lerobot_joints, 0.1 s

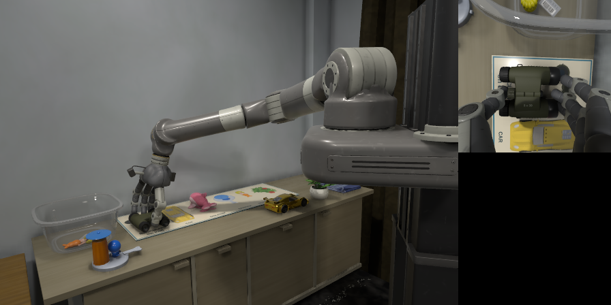R joints 64 99 80 85 108 -76 -99, 694 -172 42, 22 16 -96, 77 -64 6, 82, tips 0 -62 176, 30 57 178, 0 43 177, -30 57 178. Torso joints 866. Base. Camera 118 734 421, 29 -94 -17, -96 -29 -4
{"j1.pos": 64.1, "j2.pos": 99.0, "j3.pos": 80.3, "j4.pos": 84.6, "j5.pos": 107.7, "j6.pos": -76.1, "j7.pos": -98.9, "grip.pos": 54, "thumb_x.pos": 0.0, "thumb_y.pos": -62.3, "thumb_z.pos": 175.7, "index_x.pos": 30.3, "index_y.pos": 57.5, "index_z.pos": 178.2, "middle_x.pos": 0.0, "middle_y.pos": 43.5, "middle_z.pos": 177.1, "ring_x.pos": -30.3, "ring_y.pos": 57.3, "ring_z.pos": 178.2, "t1.pos": 865.8, "forward.pos": 0.0, "left.pos": 0.0, "turn_left.pos": 0.0}

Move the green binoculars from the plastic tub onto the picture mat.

{"j1.pos": 64.7, "j2.pos": 97.4, "j3.pos": 80.6, "j4.pos": 85.9, "j5.pos": 109.2, "j6.pos": -76.8, "j7.pos": -98.3, "grip.pos": 67, "thumb_x.pos": 0.0, "thumb_y.pos": -70.9, "thumb_z.pos": 175.7, "index_x.pos": 30.3, "index_y.pos": 65.0, "index_z.pos": 178.2, "middle_x.pos": 0.0, "middle_y.pos": 60.0, "middle_z.pos": 177.6, "ring_x.pos": -30.3, "ring_y.pos": 65.4, "ring_z.pos": 178.2, "t1.pos": 865.9, "forward.pos": 0.0, "left.pos": 0.0, "turn_left.pos": 0.0}
